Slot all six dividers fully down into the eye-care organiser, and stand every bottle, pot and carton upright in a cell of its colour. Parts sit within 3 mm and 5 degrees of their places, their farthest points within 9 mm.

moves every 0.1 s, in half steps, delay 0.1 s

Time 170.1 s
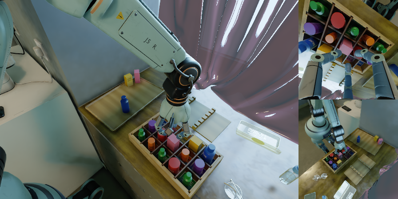C543 R518616333500600501433499574039t500472647i524514647m476513647e458498305

R456500593502488502500
R454502595500488500500
R452500597502488500500
R450500597502488502500
R452500597502488502500
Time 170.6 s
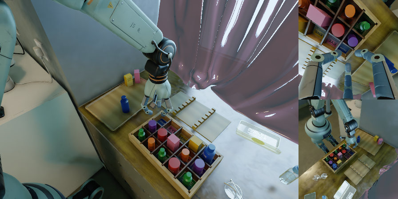C543 R506615358499600501425499566039t500472647i524514647m476513647e454499313

R452500599502488500500
R452500597502488500500
R452500595502488502500
R452500597502488502500
R454500597502488502500
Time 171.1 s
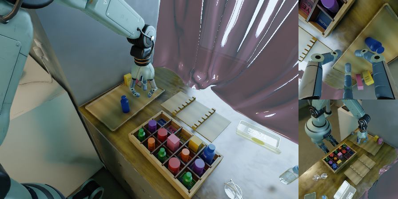C543 R492615385498600501418498557039t500472647i524514647m476513647e451504324

R454500595502488502500
R452500597502488500500
R452502597502488500500
R452502597502486500500
R456500591502488502500
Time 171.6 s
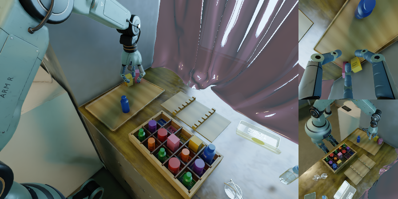C543 R479616412498600501411497546039t500472647i524514647m476513647e448514338

R459500585502490502500
R468506568502492500500
R477512548502494500500
R488516525
R495518508
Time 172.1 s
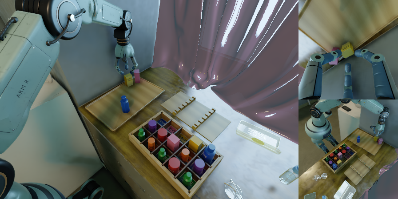C543 R470617430497600502408497539039t500472647i524514647m476513647e445527350

R500512502
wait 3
R500500500
hold
hold
R500508500500498500500
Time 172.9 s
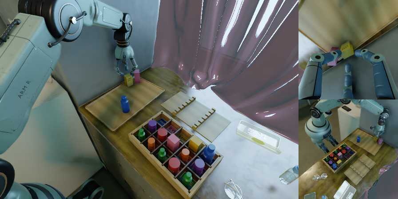C543 R469619431497600502408496539039t500472647i524514647m476513647e445529351

R500518500
R500528500
R500530500t500505500i495497500m505498500
R500524500
R500514500t500505500m505497500
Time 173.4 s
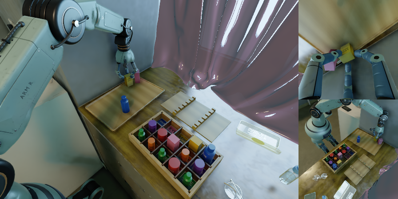C543 R469625431497600502408496538034t500475647i522513647m478513647e445531353

R500506500t500505500i495497500m505497500
Rt500501500i495497500m501500500
Rt500503499i497498499m504498499
Rt500506497i494496496m508495496
Rt500508497i492495495m510494495
Rt500506497i493496496m508495496
R500498500t500505498i495497498m506496497
R500486500
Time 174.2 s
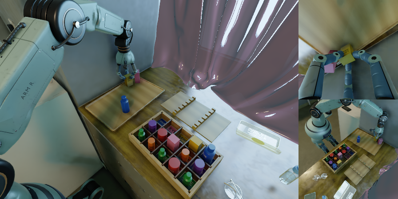C543 R469626431497600502408496538027t500478646i518510646m482511647e445531353

R502468498
R507444490500506500500m506495497
R516432475500512500500
R527450456500520500500i494497497
R538476441500528500500
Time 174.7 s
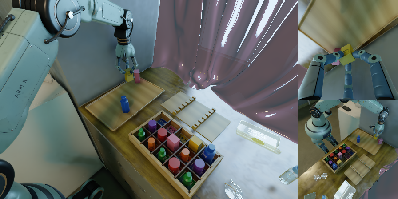C543 R472614427497600503410496544027t500478646i518510646m481511647e445525349

R546494431500532500500t500506498
R549500425498534502500m507495497
R549500423498536500500
R551500423500536500500
R551498421500536500500i493496497m508494496
